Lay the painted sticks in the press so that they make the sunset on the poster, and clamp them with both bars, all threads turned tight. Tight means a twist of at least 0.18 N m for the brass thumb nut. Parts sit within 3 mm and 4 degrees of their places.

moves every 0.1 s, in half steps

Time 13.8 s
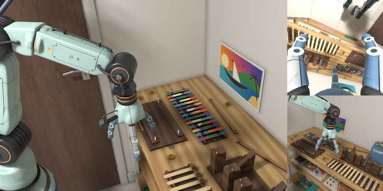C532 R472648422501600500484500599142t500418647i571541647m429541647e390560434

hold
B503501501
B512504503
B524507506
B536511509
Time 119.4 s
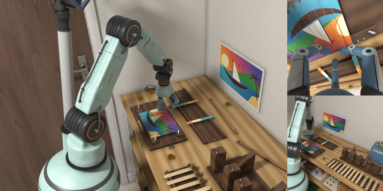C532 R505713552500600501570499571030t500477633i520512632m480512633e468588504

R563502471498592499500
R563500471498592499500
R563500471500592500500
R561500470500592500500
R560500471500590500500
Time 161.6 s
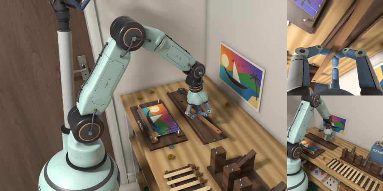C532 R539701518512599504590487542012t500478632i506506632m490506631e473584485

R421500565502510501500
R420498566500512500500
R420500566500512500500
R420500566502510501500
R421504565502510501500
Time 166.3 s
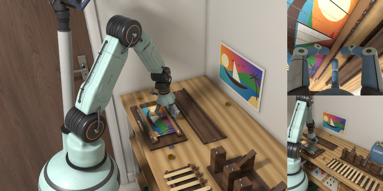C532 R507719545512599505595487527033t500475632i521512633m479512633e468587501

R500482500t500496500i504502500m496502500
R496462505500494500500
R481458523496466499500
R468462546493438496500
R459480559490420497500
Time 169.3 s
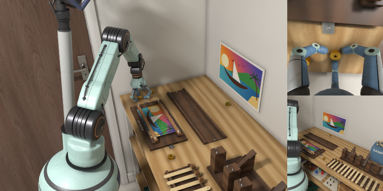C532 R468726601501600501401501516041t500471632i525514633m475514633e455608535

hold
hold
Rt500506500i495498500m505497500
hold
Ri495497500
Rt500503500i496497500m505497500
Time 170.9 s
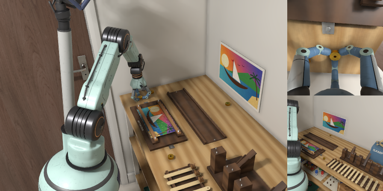C532 R468727601501600501401501516022t500480632i516509632m484508633e455608536

R500460500499498502500
R499434492500490500500m505498498
R498424480500478500500
R496442455500446500500
R493474432500418500500
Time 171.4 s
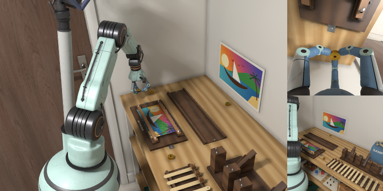C532 R468712596501600501400501495022t500480632i516509632m484508633e453597527

R492492421499406502500
R491498423497404500500
R490500424498404499500
R492502428500412500500
R494508444500432500500
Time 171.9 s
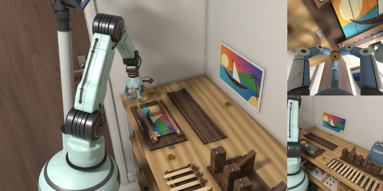C532 R465711575501600501440501420022t500480632i516509632m484508633e453587514

R496512463498456499500
R498510483497478500500
hold
R500500500i496498498m506499497
R500498500500500500500
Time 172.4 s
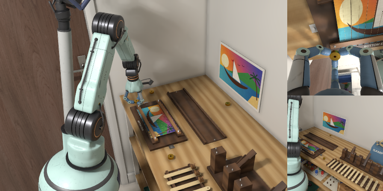C532 R465713570500600500458500409022t500480632i516509632m484508633e453586513

hold
hold
hold
R506508502
R513516503
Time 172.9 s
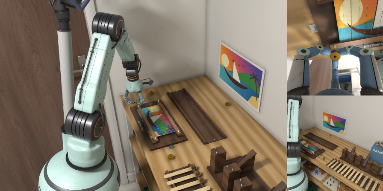C532 R465713570501600500459500409022t500480632i517509633m485509633e453586513

R510516500
R503512500
R500508500
R500506500
R500506500
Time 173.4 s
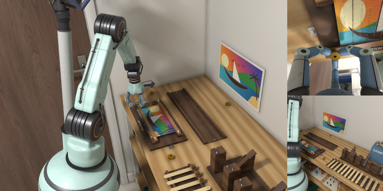C532 R466716570500600500458500409022t500480632i517509633m485509633e454588515

R500506500
R500508500
R501508498
hold
R500500500
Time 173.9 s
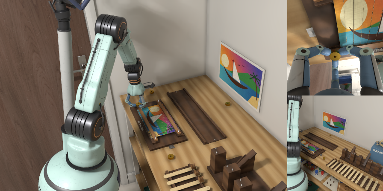C532 R467718570500600500458500409022t500480632i517509633m485509633e455589516

Ri495498497m504497497
hold
R500500500500508500500t500503498i493497496m506496496
R500500500500550500500t500507496i489495493m510494493
R500500500500594500500t500509494i485493490m514492490
R500500500500614500500
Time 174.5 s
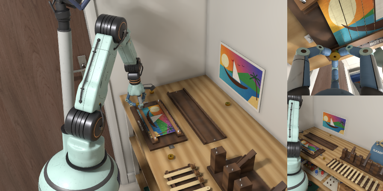C532 R467718570500600500429500430021t500480631i516508632m485508632e455589516

R500500500500618500500t500509495
R500500500500618500500i486494491
R500500500500618500500
R500500500500618500500
R500500500500618500500
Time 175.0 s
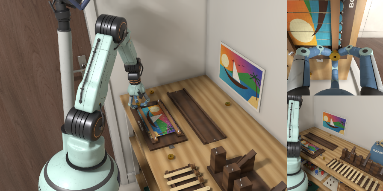C532 R467718570500600500406500533020t500481631i516508632m485508632e455589516

R500500500500616500500
R500500500500618500500
R500500500500618500500
R500500500500618500500
R501500498500618500500
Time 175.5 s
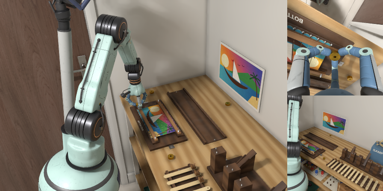C532 R467718570500600500487500599020t500481631i516508632m485508632e455589516

R501500498500620500500
R498500499500620500500
R498500499500616500500
R498500499500618500500
R500500500500620500500
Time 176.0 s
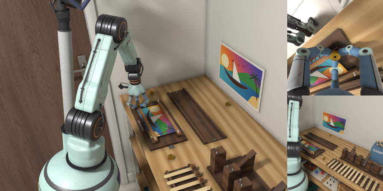C532 R467718570500600500584500555020t500481631i516508632m485508632e455589516

R500500500500618500500
R498500499501618498500
R498500499501618498500
R499500502500620500500
R499500502502618501500
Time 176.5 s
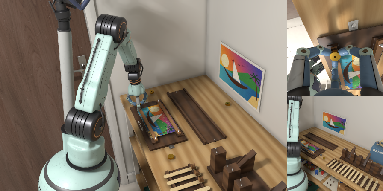C532 R467718570500600500586500448020t500481631i516508632m485508632e455589516

R500500500502618501500t500506496i489495493m511494493
R500500500500618500500t500502499i496498498m504498498
R499500502498610499500t500499500i501500500m499500500
R499500502500568500500t500497500i502502500m497501500
R500500500500526500500t500495500i503503500m496502500
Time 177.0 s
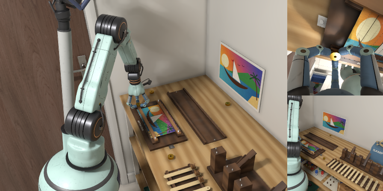C532 R467718570500600500510500400023t500480632i518508632m484509633e455589516

hold
Rt500499500
R500500500500492500500i502501500m498502500
R500500500500452500500t500500501
R500500500500412500500i501501500m498501500
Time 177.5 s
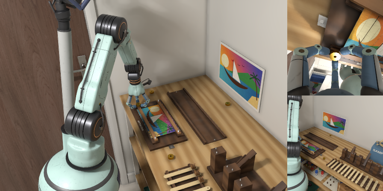C532 R467718570500600500520500402031t500476632i521511632m480512632e455589516

R500498500500392500500m499501500
R500498500500388500500
R500498500500390500500
R502500501500392500500
R502500501500388500500
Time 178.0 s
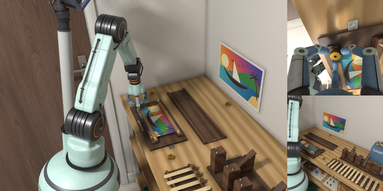C532 R467718570501600500594500466033t500476632i521512632m479512632e455589516

R500500500500388500500
R500500500500390500500
R500500500500390500500
R500500500500388500500
R500500500500390500500
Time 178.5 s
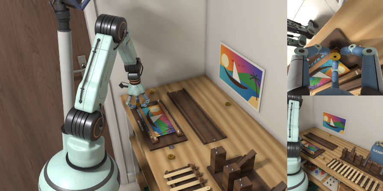C532 R467718570501600501576499565033t500476632i521512632m479512632e455589516

R500500500499390502500
R500500500499390502500
R500500500500390500500
R500500500500390500500
R500500500500390500500
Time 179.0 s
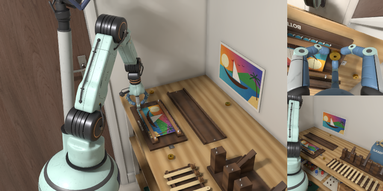C532 R467718570500600500482500598033t500476632i521512632m479512632e455589516

R500500500500390500500
R500500500500390500500
R500500500500390500500
R500500500500388500500
R500500500500390500500
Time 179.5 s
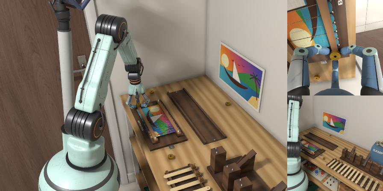C532 R467718570500600500406500533033t500476632i521512632m479512632e455589516

R500500500500390500500
R498500499500390500500
R498500499501390498500
R500500500501388498500t500505500i496498500m504497500
R502500501500390500500
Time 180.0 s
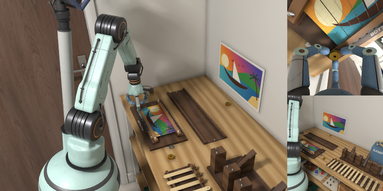C532 R467718570501600501424501435032t500476632i521512632m479512632e455589516

R502500501500398500500t500505500i496498500m504497500
R500500500500436500500t500503500i496498500m504498500
R498500499500476500500t500503500i496498500m501500500
Rt500500499i498498498m503499498
Rt500504497i493495495m508496495
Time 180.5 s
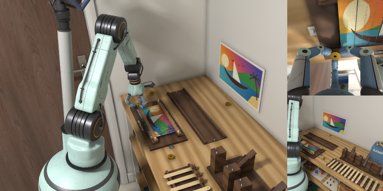C532 R467718570501600501464501407023t500481633i517510633m482509633e455589516

R500500500500508500500t500506495i490494493m511495493
R500500500500546500500i491495494
R502500501500588500500
R500498500500608500500i490495494
R500498500500610500500t500507496i489494492m510495493
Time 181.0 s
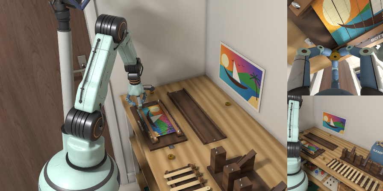C532 R467718570501600500421501439021t500481631i516509632m484508632e455589516

R500500500500612500500t500508495i487494491m512494492
R500498500500610500500i487493491m512493492
R500498500500612500500
R501498498500610500500m512494492
R501498498500610500500
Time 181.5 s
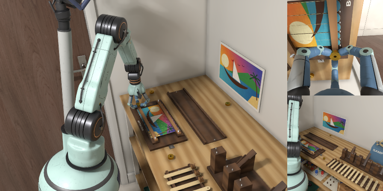C532 R467718570500600500408500538020t500482631i516508632m485508631e455589516

R498498499500610500500
R498498499500612500500
R498498499500612500500
R498498499500610500500
R498498499500610500500
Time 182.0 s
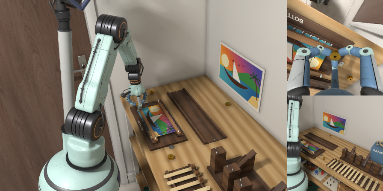C532 R467718570500600500477500597020t500482631i516508631m485508631e455589516

R498498499500610500500
R497498500500610500500
R497498500500610500500
R497498500500610500500
R499498502501612498500
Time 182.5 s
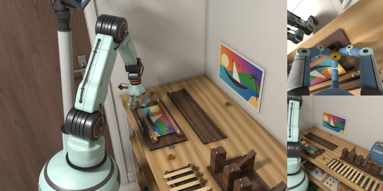C532 R467718570500600500580500560020t500482631i516508631m484508631e455589516

R499498502501610498500
R499498502500612500500
R499500502500610500500
R499498502500610500500
R499498502500610500500
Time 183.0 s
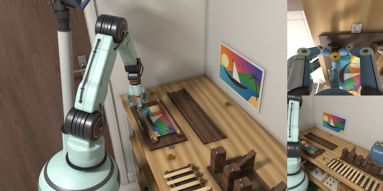C532 R467718570500600500592500462020t500482631i516508631m485508631e455589516

R500500503501612498500
R500498503501610498500t500506497i490495494m509495495
R500498503500612500500t500502499i496498498m503498498
R502500501500604500500t500499500i501500500m499500500
R500500500500564500500t500497500i503501500m498501500
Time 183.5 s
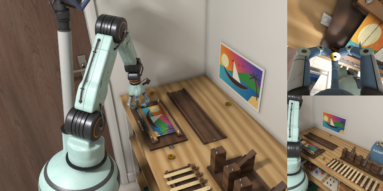C532 R467718570500600500515500401022t500481632i517509632m483509632e455589516

Rt500495500i504502500m497502500
hold
R500500500500500500500t500498500
Rt500499500i501501500m498502500
R500500500500492500500i501501500
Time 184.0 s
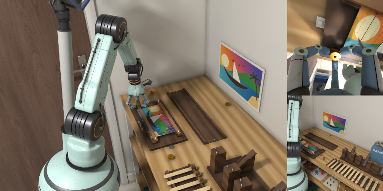C532 R467718570500600501505500400030t500476632i521511632m480511632e455589516

R500500500500452500500t500499501
R500500500500412500500
R500500500500394500500
R500500500500390500500i500501500
R500500500500388500500
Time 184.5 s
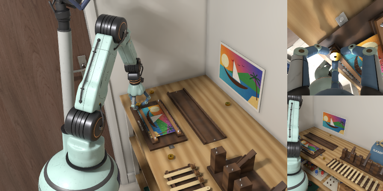C532 R467718570500600500572500431033t500475633i521512632m479512632e455589516

R500500500500390500500
R500500500500390500500
R502500501500390500500
R502500501500390500500
R500500500500390500500
